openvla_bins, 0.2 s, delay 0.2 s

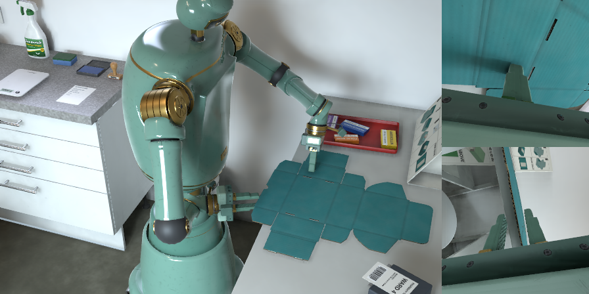R 109 171 1823, 99 -7 8, -2 -84 -55, 30. L 308 71 1938, -7 96 25, -28 23 -93, 0. Base. Camera 1153, -2 -83 -55

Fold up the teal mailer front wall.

130 128 129 128 128 128 0 128 128 128 128 128 128 0 128 128 128
